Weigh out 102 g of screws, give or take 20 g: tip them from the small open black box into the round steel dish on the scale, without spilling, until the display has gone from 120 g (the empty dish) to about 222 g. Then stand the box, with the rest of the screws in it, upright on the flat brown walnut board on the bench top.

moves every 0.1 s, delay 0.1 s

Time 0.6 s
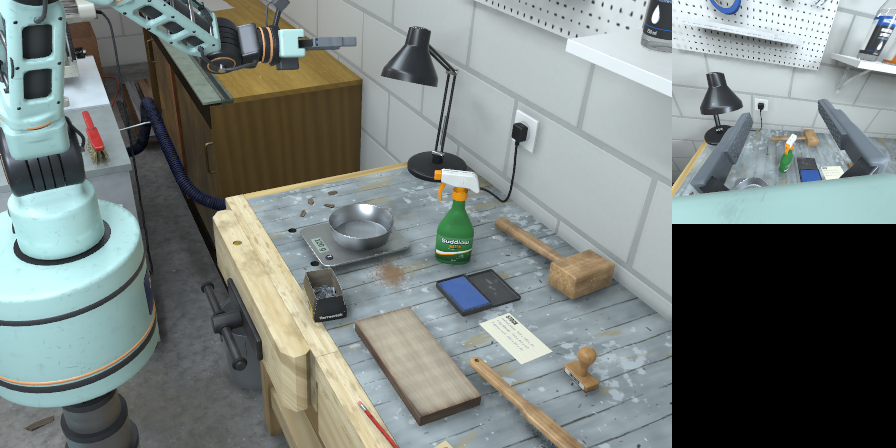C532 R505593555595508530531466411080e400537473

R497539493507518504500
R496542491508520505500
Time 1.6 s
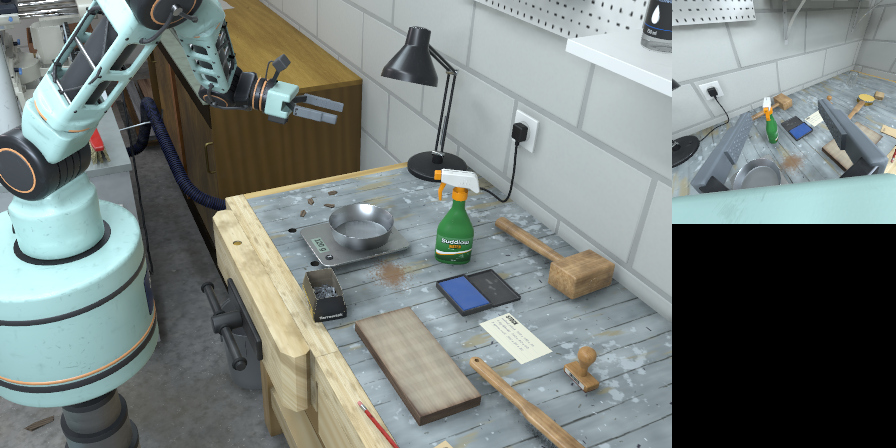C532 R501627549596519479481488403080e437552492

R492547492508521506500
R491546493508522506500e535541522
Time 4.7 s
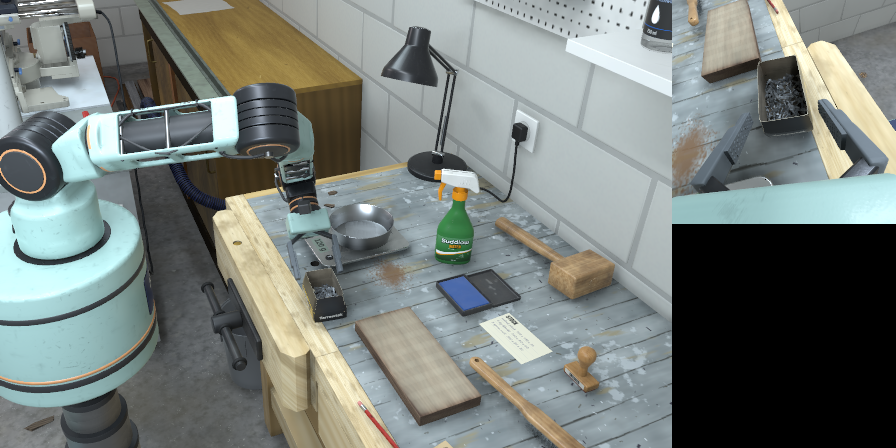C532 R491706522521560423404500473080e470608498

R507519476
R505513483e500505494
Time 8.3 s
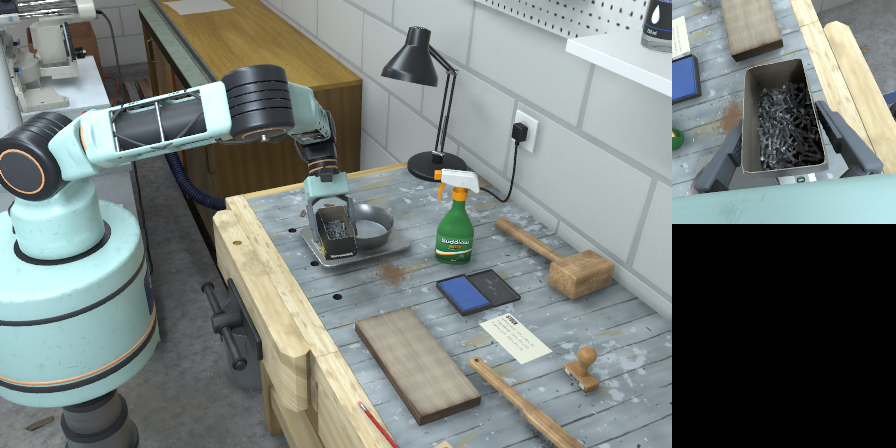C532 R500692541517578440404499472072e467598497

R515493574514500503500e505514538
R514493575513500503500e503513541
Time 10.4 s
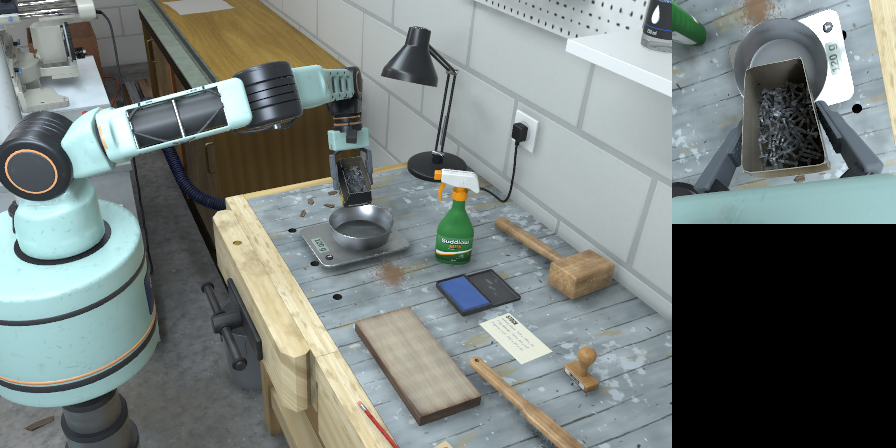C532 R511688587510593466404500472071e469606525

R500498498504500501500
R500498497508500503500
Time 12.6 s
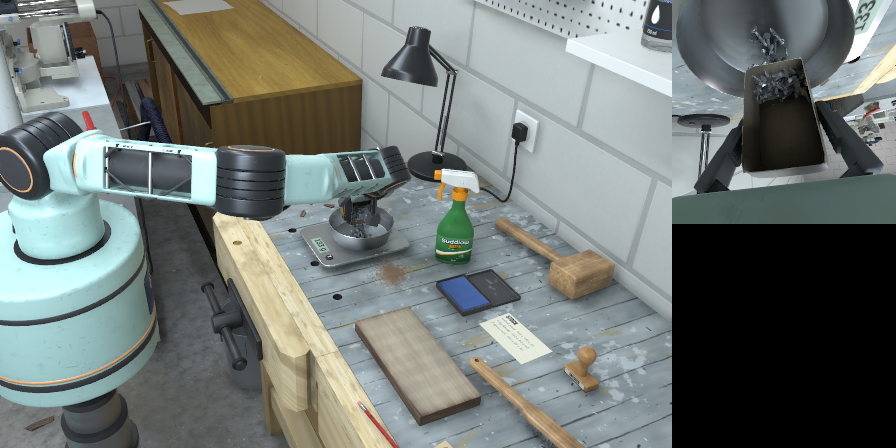C532 R513692579479569570404500471071e465620471

R505497466503500501500e491501478
R499498477e493497484
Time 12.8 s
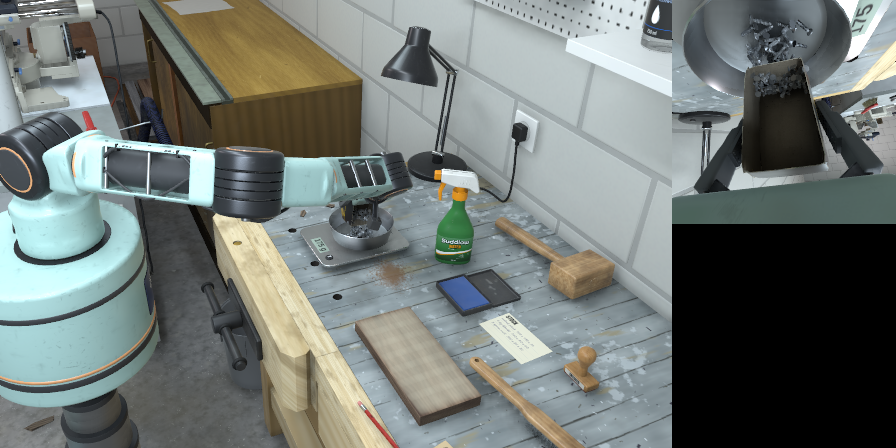C532 R513692576478566572404500471071e465620470

R490498499
R487498514
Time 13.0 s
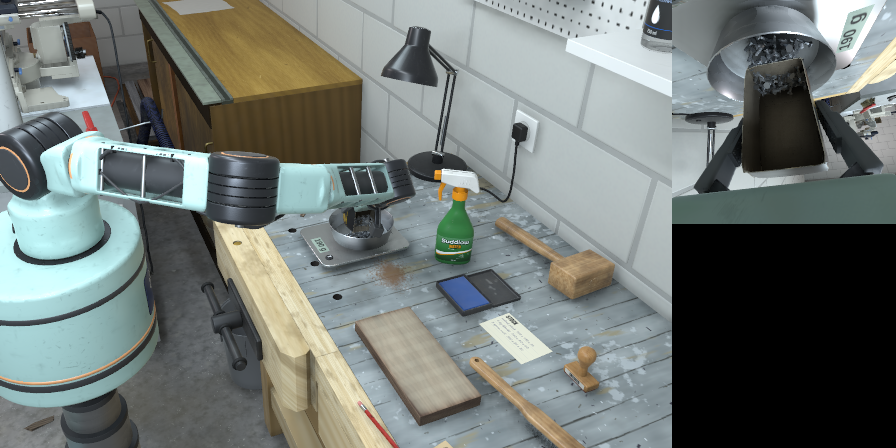C532 R513692571479566572404500471071e463620466

R491498513
hold
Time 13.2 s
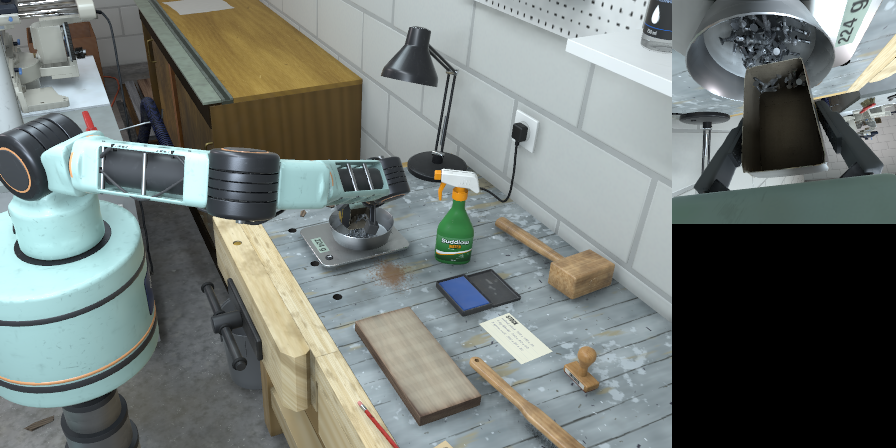C532 R511692575478566572404500471071e463619467

hold
hold
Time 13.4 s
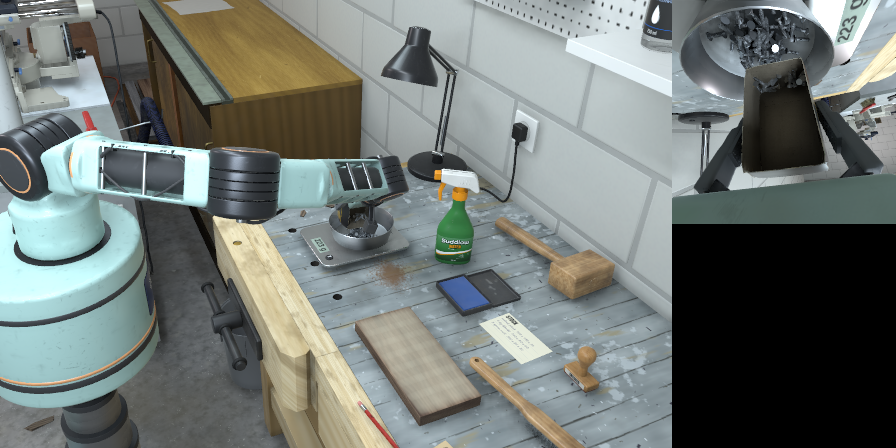C532 R511692575478566572404500471071e463618467

hold
R499497500501500500500
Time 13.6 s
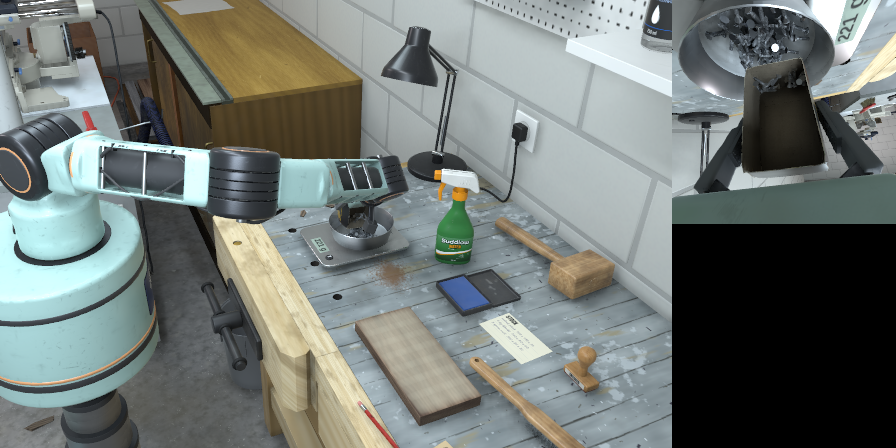C532 R511692575478566572404500471071e463618467

hold
hold
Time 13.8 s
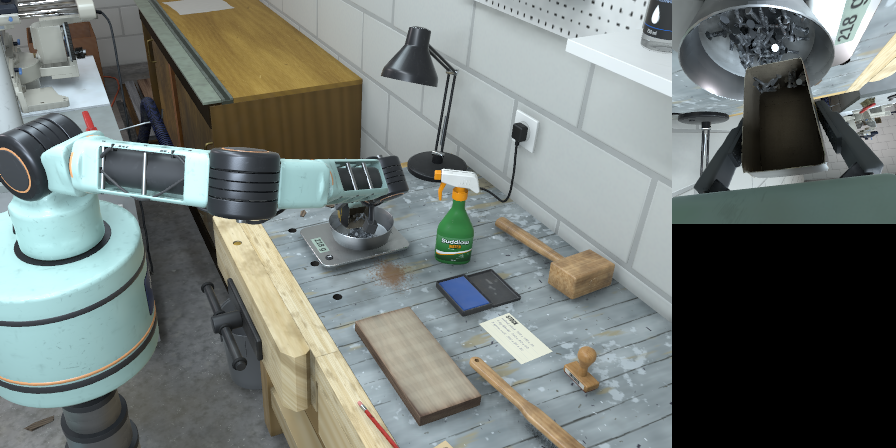C532 R511692575478566572404500471071e463618467

R500498500499500500500
R501499502496500499500
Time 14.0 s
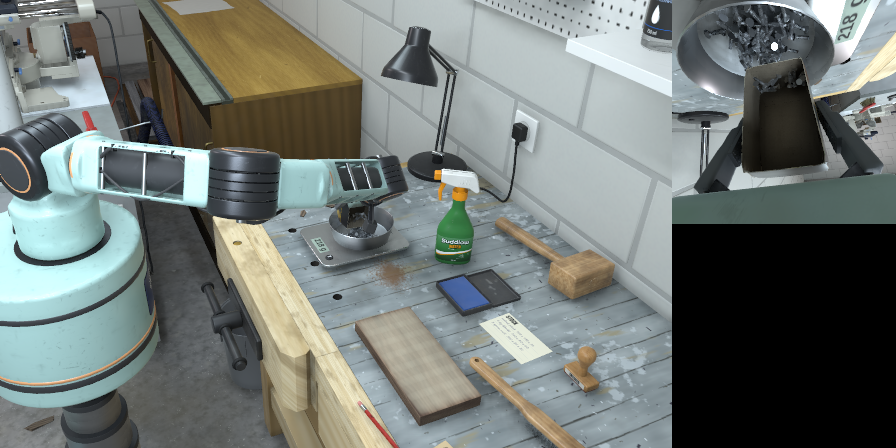C532 R510692575478566572404500471071e463619467

R502499506491500497500
R502499510487500496500
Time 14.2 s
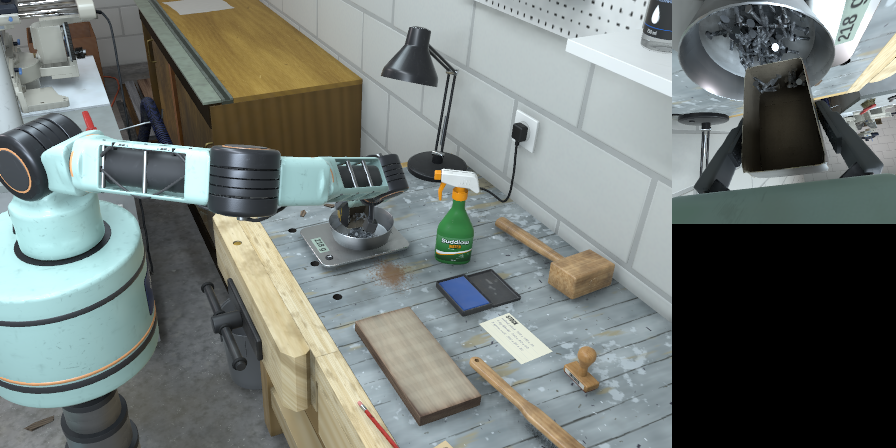C532 R511692575479568570404500471071e463618468

R502498513482500494500
R501497513480500493500
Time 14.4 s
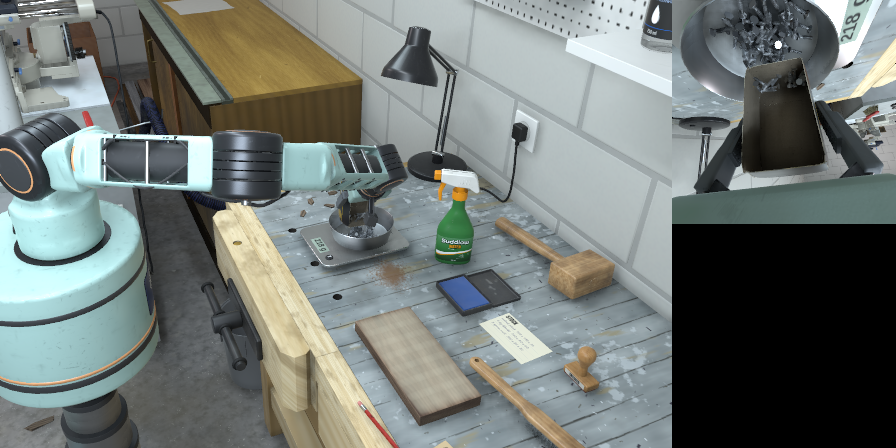C532 R511692577480574565404500471071e465613472

R501495513478500492500e503458545
R499493512477499492500e502466545
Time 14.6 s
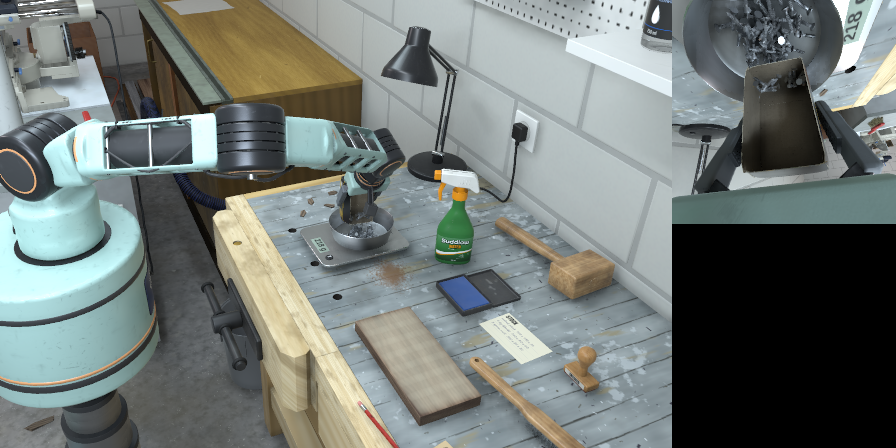C532 R511692580483582555404500471071e466606479

R498491511477499492500e500470544
R498490510477499492500e498471546
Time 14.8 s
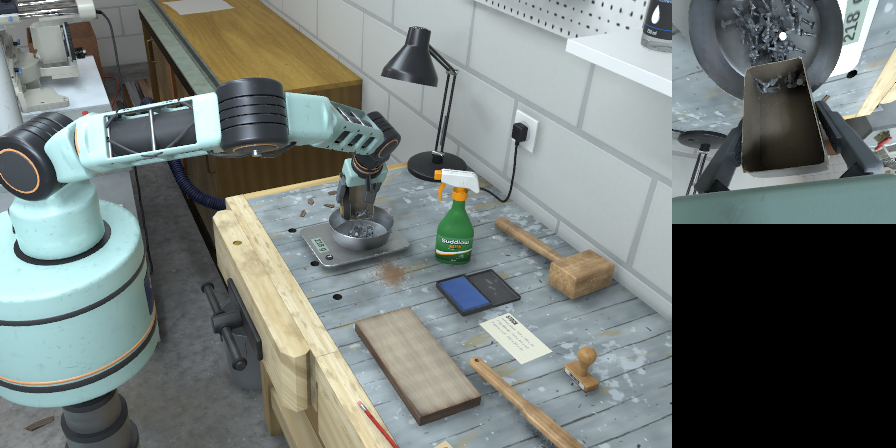C532 R511691581487589544404500471071e466600486

R497489509477499492500e497475545
R497489508477499492500e498484542
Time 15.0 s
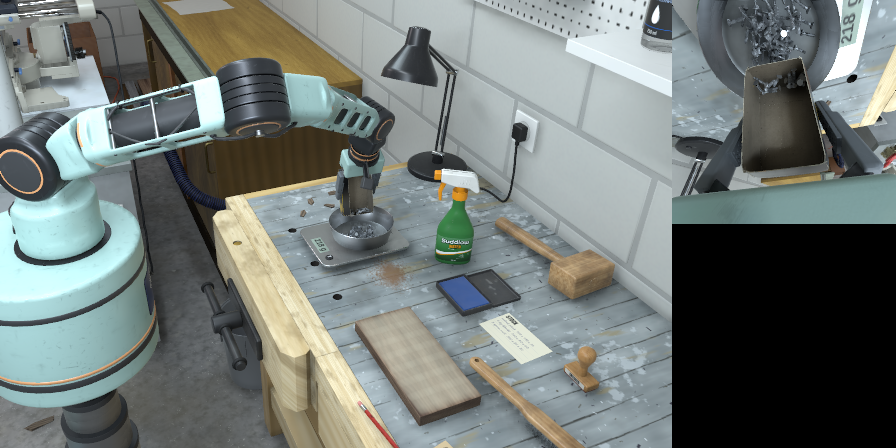C532 R511690583490595531405500470071e466595493

R496489507477499492500e498489540
R496491505477499492500e499495539
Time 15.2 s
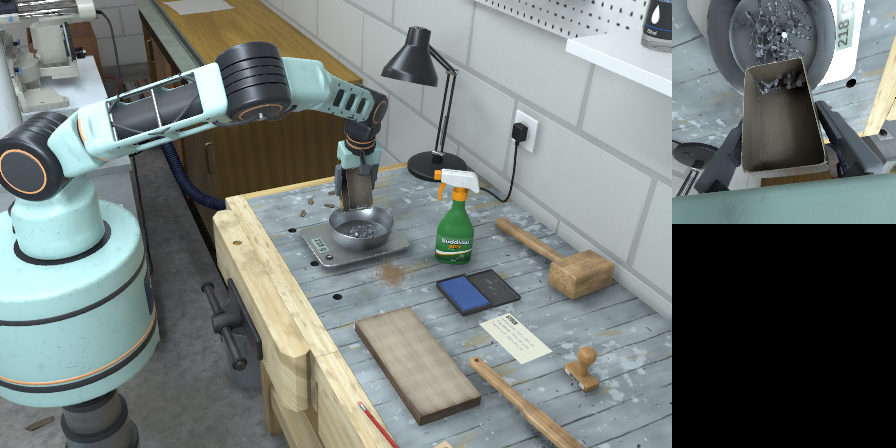C532 R511689585494598518405500469071e466591501

R497491502477499492500e499498537
R499493497478499492500e500503532
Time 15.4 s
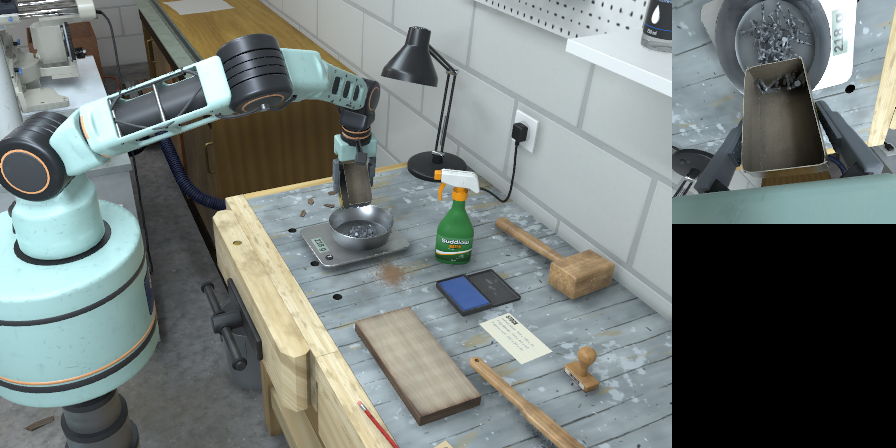C532 R510688586499600505405500469071e465590507

R502495485479499493500e500504520
R506497471481499493500
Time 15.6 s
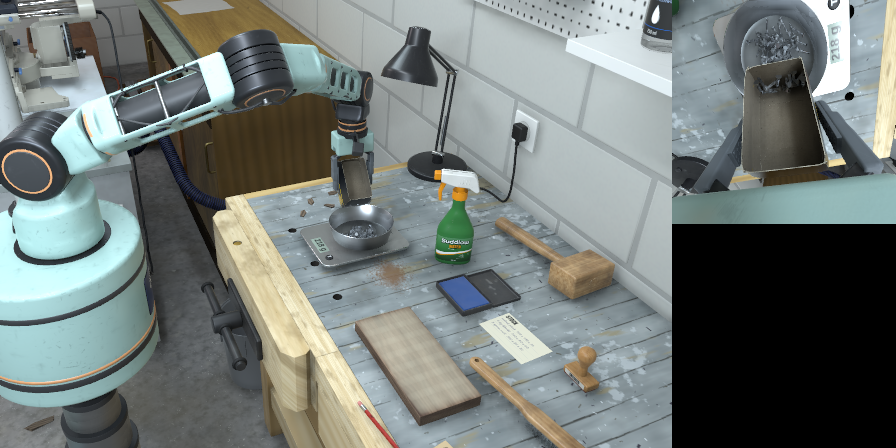C532 R510687585503600492405500468071e465590513

R510500453484499494500e501500490
R513502439486499495500e502501475
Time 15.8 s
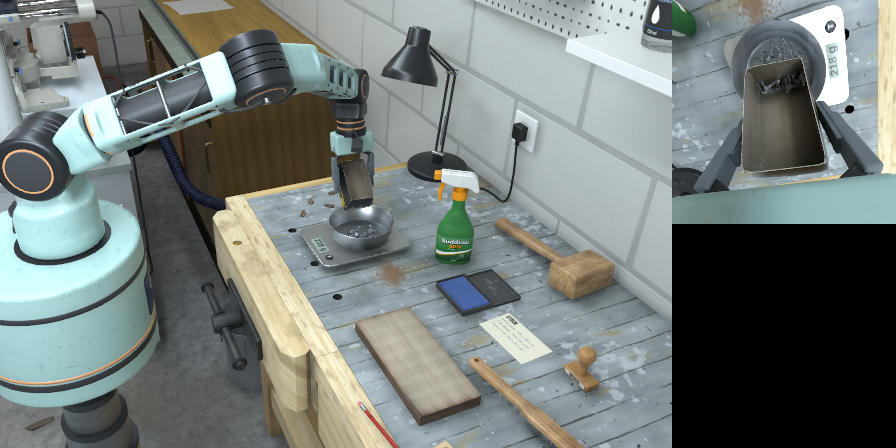C532 R511687580507598481405500468071e465591515

R515504430487499495500
R516504426488499496500
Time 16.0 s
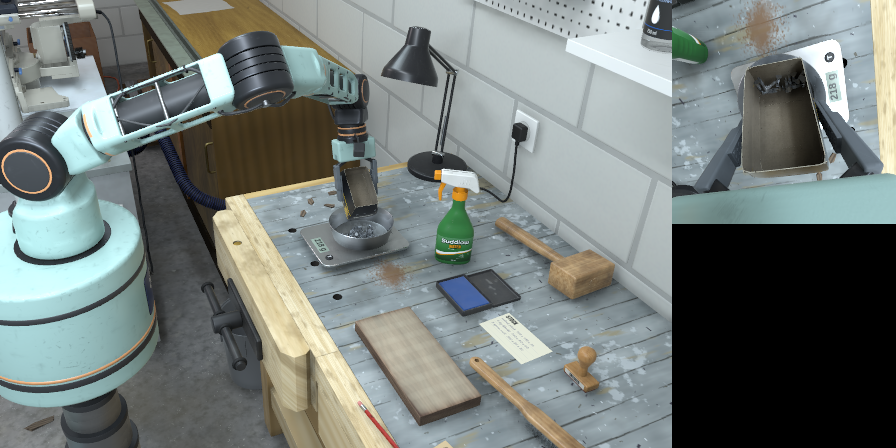C532 R513687570510596474406501467071e465591512

R516504426488499496500e500501463
R516504425488499496500e499502463
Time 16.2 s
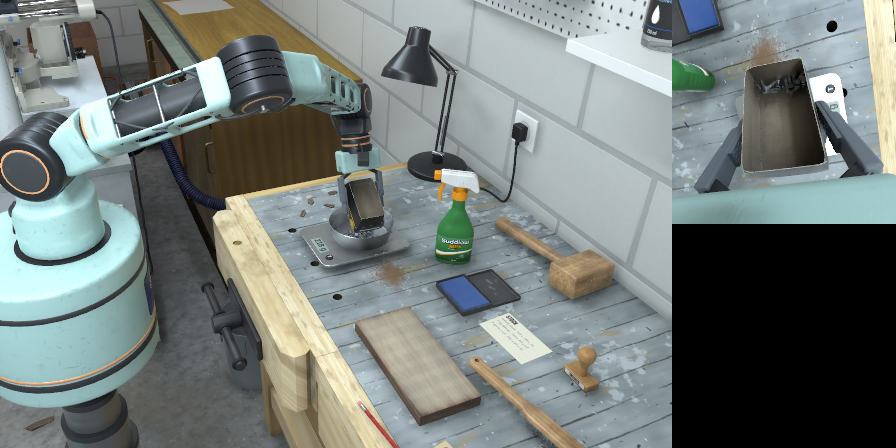C532 R516689558512594467406501466071e465591506

R517504425488499495500
R517504425488499495500
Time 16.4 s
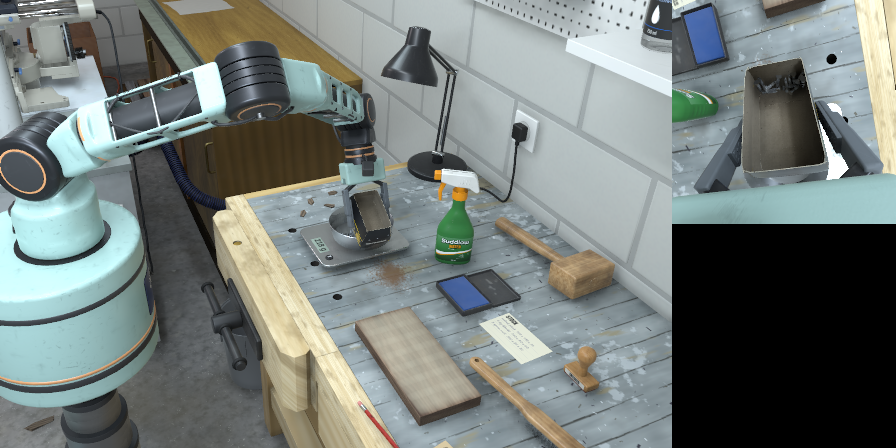C532 R519690545515591461406500466071e465591500

R516503426488499495500e497505465
R516503426488499496500e497507466
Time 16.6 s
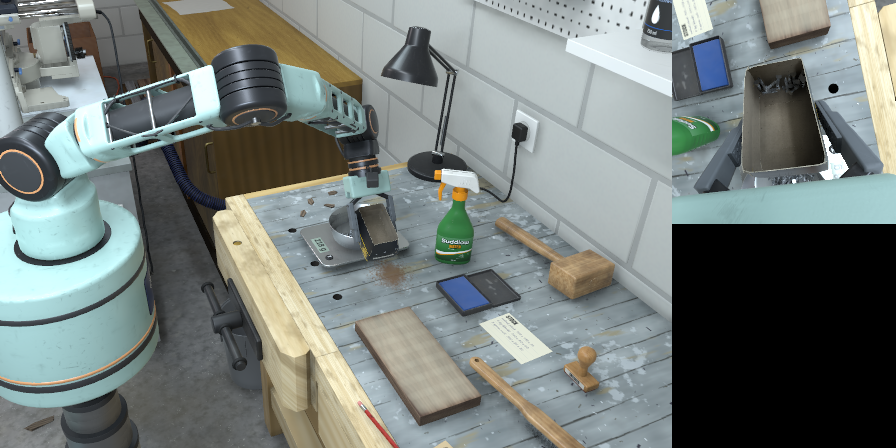C532 R521691533518588455406501465071e464591494

R516504426488499496500e496505469
R516504426488499495500
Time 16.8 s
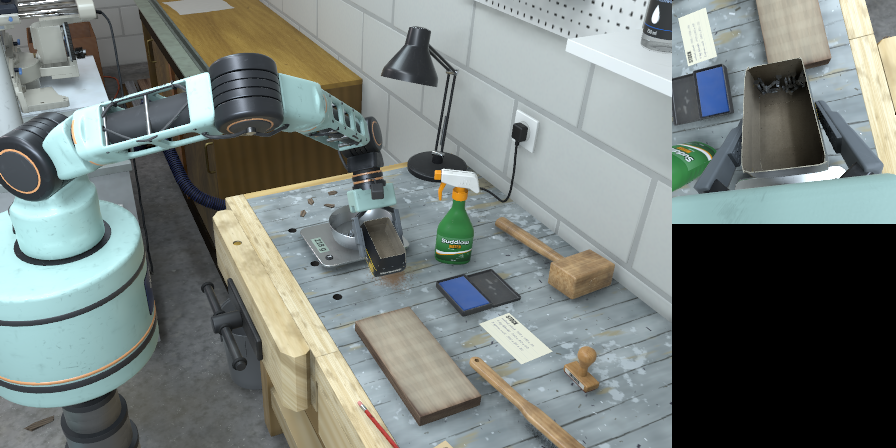C532 R524692521520584449406500465071e464592488

R516504426487499495500e495506472
R516504426488500495500e495512468
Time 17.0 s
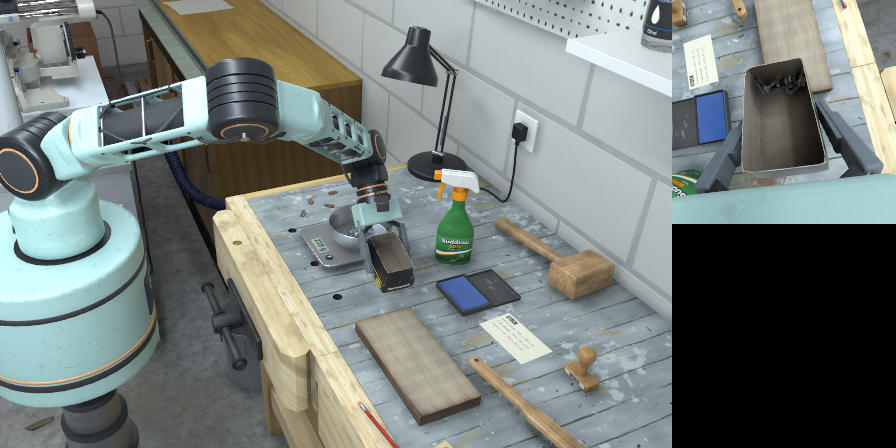C532 R527693508522580444407501464071e463592483

R516504427488500495500
R515505430488500495500
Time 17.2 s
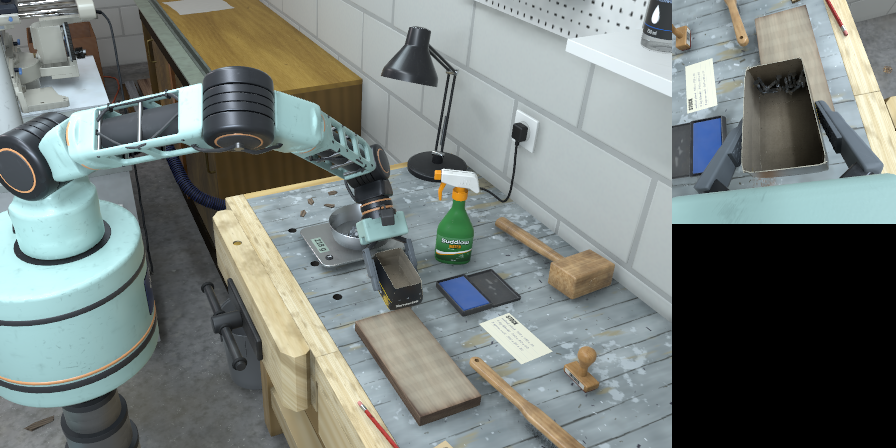C532 R529694496524575438407500464071e462594478

R514509436488499496500
R512515444489499496500
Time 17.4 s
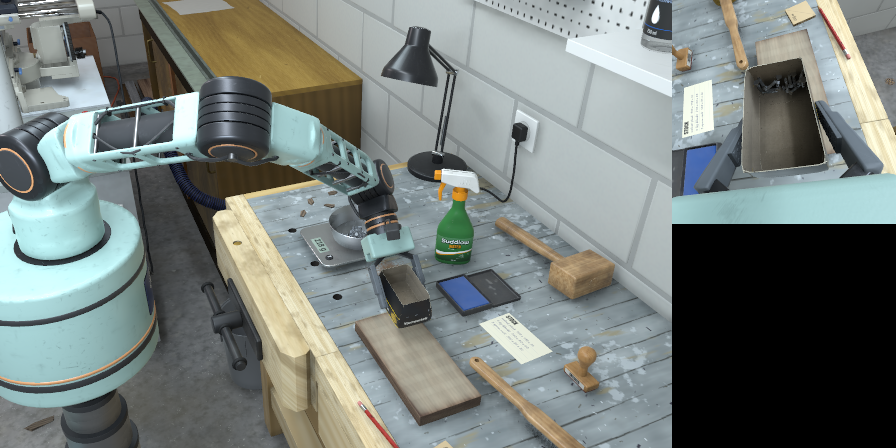C532 R532695484526570433407501464071e461596473

R509522456492499497500e503518493
R506525468494499497500e504524492
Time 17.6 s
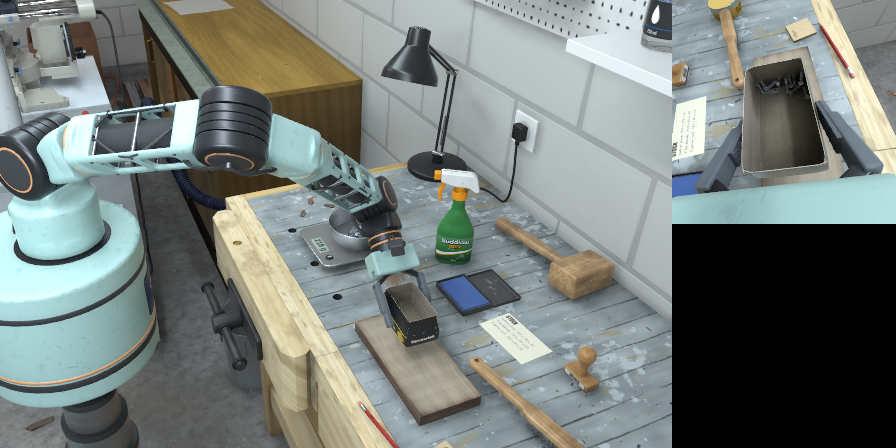C532 R534698475528565429407500463071e461598471

R503525480496499498500e503528489
R502521488e504527492
